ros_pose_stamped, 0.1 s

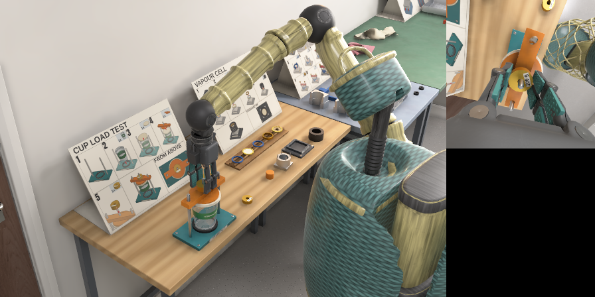R 464 229 183, -1 1 -100, -99 -16 1, 41. Camera -505 1040 1139, 61 -56 -55, -68 -73 -1
pose: {position: {x: 0.4639, y: 0.2289, z: 0.1827}, orientation: {x: 0.761, y: -0.648, z: -0.004, w: 0.000}}
gripper: {position: 0.0407}

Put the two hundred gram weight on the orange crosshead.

pose: {position: {x: 0.4636, y: 0.2292, z: 0.1766}, orientation: {x: 0.761, y: -0.648, z: -0.004, w: 0.000}}
gripper: {position: 0.0678}
